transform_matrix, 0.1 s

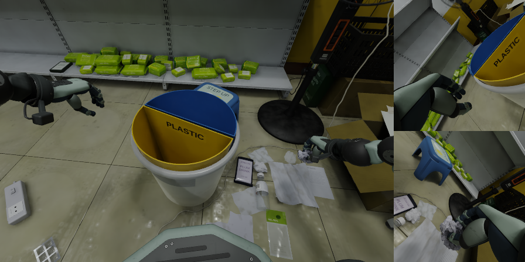R 443 -453 258, 7 -1 -100, 98 -20 7, 15, tips 13 24 105, 18 53 105, 3 52 105, -11 47 103. L 515 229 480, 21 -14 -97, -81 54 -25, 18, tips 13 -23 105, 17 -54 105, 4 -54 105, -11 -54 102. Base. Head -6 48. Camera 130 -9 784, 67 -7 -74, -10 -99 0
right matrix: 0.204 0.977 0.066 0.443 0.979 -0.204 -0.008 -0.453 0.006 0.066 -0.998 0.258; gripper: 0.015; thumb: 0.013 0.024 0.105; index: 0.018 0.053 0.105; middle: 0.003 0.052 0.105; ring: -0.011 0.047 0.103
left matrix: -0.554 -0.806 0.209 0.515 -0.832 0.537 -0.139 0.229 0.000 -0.251 -0.968 0.480; gripper: 0.018; thumb: 0.013 -0.023 0.105; index: 0.017 -0.054 0.105; middle: 0.004 -0.054 0.105; ring: -0.011 -0.054 0.102
base: 0.000 0.000 0.000
head: -0.103 0.836

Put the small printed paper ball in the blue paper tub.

right matrix: 0.174 0.982 0.079 0.451 0.985 -0.174 -0.006 -0.416 0.008 0.079 -0.997 0.297; gripper: 0.013; thumb: 0.013 0.027 0.104; index: 0.018 0.051 0.105
left gripper: 0.002; thumb: 0.013 -0.032 0.102; index: 0.017 -0.049 0.104; middle: 0.004 -0.052 0.105
head: -0.105 0.837
